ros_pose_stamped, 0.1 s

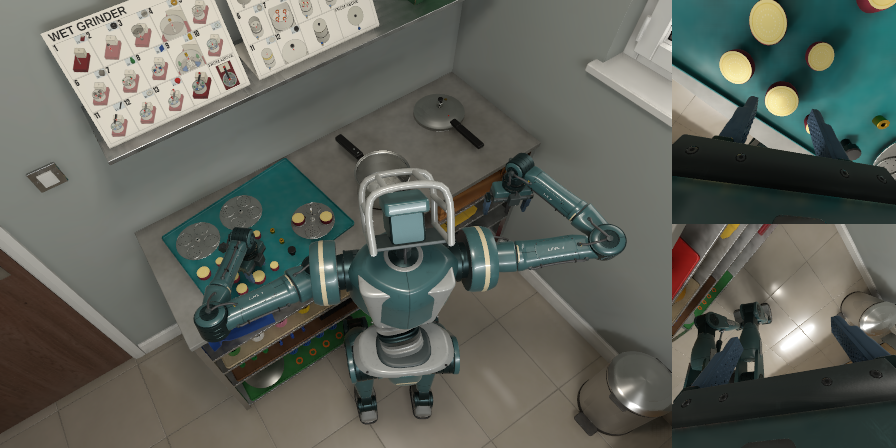R 275 -367 194, 0 0 -100, 0 -100 0, 110. L 213 457 57, 0 -1 -100, 89 -47 0, 62. Base. Camera -614 140 1498, 57 2 -82, -7 -100 -7
right_pose: {position: {x: 0.2752, y: -0.3672, z: 0.1942}, orientation: {x: -1.000, y: 0.000, z: 0.000, w: 0.000}}
right_gripper: {position: 0.1100}
left_pose: {position: {x: 0.2126, y: 0.4572, z: 0.0568}, orientation: {x: 0.856, y: 0.517, z: -0.003, w: 0.003}}
left_gripper: {position: 0.0624}
base: {forward: 0.0000, left: 0.0000, turn_left: 0.000}

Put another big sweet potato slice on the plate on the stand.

right_pose: {position: {x: 0.2754, y: -0.3672, z: 0.1940}, orientation: {x: -1.000, y: 0.000, z: 0.000, w: 0.000}}
left_pose: {position: {x: 0.2113, y: 0.4584, z: 0.0485}, orientation: {x: 0.856, y: 0.517, z: -0.002, w: 0.002}}
base: {forward: -0.0003, left: 0.0000, turn_left: 0.000}
